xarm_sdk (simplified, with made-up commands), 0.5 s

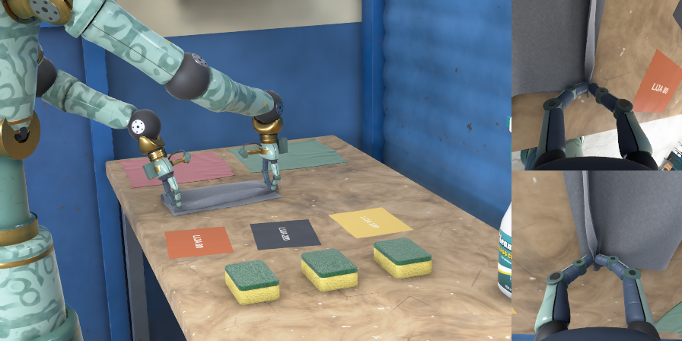R 410 -364 883, 1 0 -100, 58 81 0, 0, tips 0 -8 95, 0 3 94. L 236 -245 882, -6 -45 -89, -53 -74 41, 0, tips 0 -3 95, 0 -14 96. Camera -1115 -1172 1417, 84 46 -28, 47 -88 -4
right.set_servo_cartesian([409.8, -363.5, 882.7, -180.0, 0.4, 144.3])
right.set_gripper_position(0)
right.move_thumb(0.0, -7.8, 95.1)
right.move_index(0.0, 3.0, 94.4)
left.set_servo_cartesian([235.9, -244.7, 882.4, 155.4, -11.2, -30.7])
left.set_gripper_position(0)
left.move_thumb(0.0, -3.4, 95.4)
left.move_index(0.0, -13.9, 96.5)

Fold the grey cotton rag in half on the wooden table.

right.set_servo_cartesian([406.6, -367.8, 882.0, -180.0, 0.4, 144.3])
right.move_thumb(0.0, -1.4, 91.9)
right.move_index(0.0, -4.3, 90.5)
left.set_servo_cartesian([235.7, -244.7, 882.4, 155.4, -11.2, -30.7])
left.move_thumb(0.0, -6.5, 93.6)
left.move_index(0.0, -8.1, 94.5)
